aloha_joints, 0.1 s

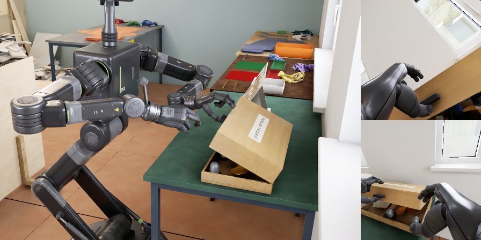R joints 139 95 -140 134 77 -22 56, 401 -220 1041, 18 71 -68, 97 0 26, 60, tips 15 9 124, 24 84 125, 6 84 125, -10 40 66, -21 39 59. L joints 72 27 -99 124 -32 -98 94, 493 35 1005, 86 -2 -51, -51 1 -86, 65, tips 15 -7 124, 24 -87 125, 7 -87 125, -10 -40 66, -21 -39 60. Torso joints 283. Base. Camera 773 -1472 1556, -28 89 -36, 95 31 2
[1.249, 0.476, -1.737, 2.158, -0.554, -1.718, 1.648, 0.68, 0.015, -0.007, 0.124, 0.024, -0.087, 0.125, 0.007, -0.087, 0.125, -0.010, -0.040, 0.066, -0.021, -0.039, 0.060, 2.417, 1.651, -2.437, 2.340, 1.348, -0.392, 0.980, 0.63, 0.015, 0.009, 0.124, 0.024, 0.084, 0.125, 0.006, 0.084, 0.125, -0.010, 0.040, 0.066, -0.021, 0.039, 0.059, 0.283, 0.000, 0.000, 0.000]

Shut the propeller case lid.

[1.235, 0.475, -1.750, 2.153, -0.582, -1.723, 1.656, 0.66, 0.015, -0.009, 0.125, 0.024, -0.087, 0.125, 0.007, -0.087, 0.125, -0.010, -0.040, 0.066, -0.021, -0.039, 0.060, 2.417, 1.650, -2.437, 2.340, 1.347, -0.392, 0.980, 0.62, 0.015, 0.010, 0.124, 0.024, 0.084, 0.125, 0.006, 0.084, 0.125, -0.010, 0.040, 0.066, -0.021, 0.040, 0.059, 0.283, 0.000, 0.000, 0.000]
